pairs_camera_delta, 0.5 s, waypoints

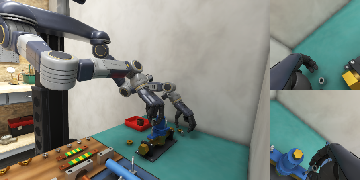R 78 130 589, -5 99 16, 77 14 -62, 9, tips 15 34 125, 24 59 125, 6 57 126, -10 42 56, -22 42 51. L 264 206 771, -6 98 16, -76 -15 63, 51, tips 15 -14 124, 24 -79 126, 7 -80 126, -10 -40 66, -21 -39 60. Base. Camera 353, 5 -99 -16

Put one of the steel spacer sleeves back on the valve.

R: position x=-3 y=+6 z=+1 rotation rx=-1.9 ry=+0.0 rz=+1.8 grip=-9 thumb thumb_x=+1 thumb_y=+9 thumb_z=-3 index index_x=-1 index_y=-4 index_z=-1 middle middle_x=+0 middle_y=-5 middle_z=-2 ring ring_x=+0 ring_y=+0 ring_z=+0 little little_x=+1 little_y=-1 little_z=+0 | L: position x=-1 y=+13 z=+2 grip=-20 thumb thumb_x=+0 thumb_y=-8 thumb_z=+0 index index_x=+0 index_y=+8 index_z=+0 middle middle_x=+0 middle_y=+7 middle_z=+0 ring ring_x=+0 ring_y=+0 ring_z=+0 little little_x=+0 little_y=+0 little_z=-1 | base forward=+0 left=+0 turn_left=+0.0
